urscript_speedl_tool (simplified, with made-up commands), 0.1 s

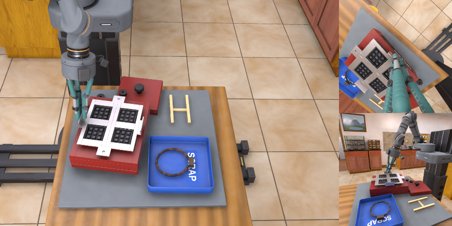R -240 925 848, -3 95 -32, -99 1 11, 9. Base. Camera 1895, 3 73 68, 100 -5 0

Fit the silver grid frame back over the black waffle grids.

speedl(in_tool([0.012, -0.011, 0.004, 0.00, 0.00, 0.00]), a=5)
rq_move(255)
set_base([0.000, 0.000, 0.00])
